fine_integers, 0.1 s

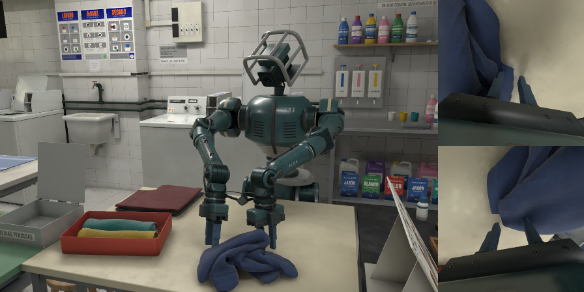R 677 -90 858, 31 0 -95, 73 64 24, 47. L 638 73 849, 11 9 -99, -78 63 -3, 31. Base. Camera 1692 272 1397, -93 -31 -22, -31 95 -2
67746,-9024,85768,12154,25762,1878,4670,63761,7344,84868,-12981,27085,470,3064,0,0,0

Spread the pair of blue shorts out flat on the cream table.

68038,-9079,84802,12146,25756,1874,4670,63869,7439,83911,-12990,27079,469,3067,1,-25,-2
